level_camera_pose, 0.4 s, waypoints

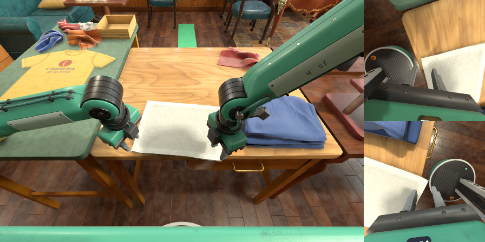R 115 451 260, 0 100 0, 41 0 -91, 39. L -160 442 286, 1 99 13, 47 -12 88, 39. Base. Head 0 50. Camera 1296, 0 77 64, 100 0 0
R529613315500600500541500409039 L460610321501599513547488588039 B500500500 E500500

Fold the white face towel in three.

R528609316500600499545499411039 L460608322500600509550492586039
